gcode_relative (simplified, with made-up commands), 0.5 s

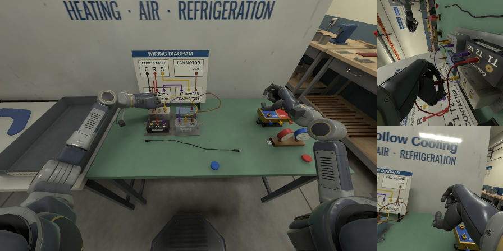R 558 -334 236, 65 47 -60, 75 -25 62, 17, tips 17 25 106, 17 70 108, 6 43 74, -10 40 66, -22 39 59. L 663 157 140, 79 -25 -56, 25 96 -9, 2, tips 17 -34 107, 19 -56 108, 6 -45 64, -10 -42 57, -21 -41 52. Base. Camera 112 -2 570, 67 -2 -74, -2 -100 0

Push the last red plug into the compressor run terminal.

T2 G91 G1 X37.5 Y-1.6 Z-37.0 A2.5 B-9.2 C-7.0 S0.4
T2 M100 (middle) 0.0 1.0 0.9
